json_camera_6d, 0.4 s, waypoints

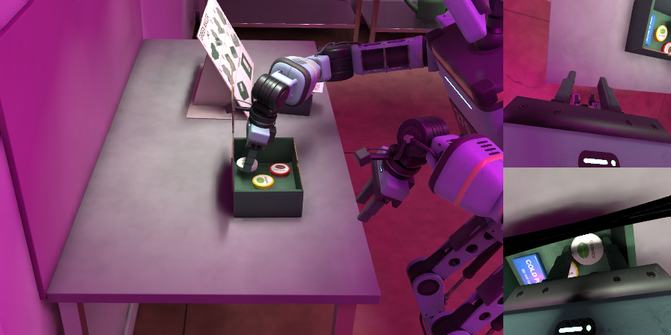R -12 -16 1600, -28 81 51, -2 -54 84, 54. L 225 80 1234, -39 65 65, 6 -68 73, 40. Base. Camera 888, 2 -84 -54
{"right": {"position": [-0.012, -0.016, 1.600], "rotation": [-0.959, -0.229, -0.168, -0.018, -0.540, 0.841], "gripper": 0.054}, "left": {"position": [0.225, 0.080, 1.234], "rotation": [-0.918, -0.325, -0.229, 0.061, -0.685, 0.726], "gripper": 0.040}, "base": [0.000, 0.000, 0.000]}

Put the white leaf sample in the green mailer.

{"right": {"position": [-0.013, 0.000, 1.611], "rotation": [-0.958, -0.230, -0.169, -0.019, -0.540, 0.842], "gripper": 0.069}, "left": {"position": [0.226, 0.080, 1.233], "rotation": [-0.917, -0.325, -0.230, 0.061, -0.685, 0.726], "gripper": 0.040}, "base": [0.000, 0.000, 0.000]}
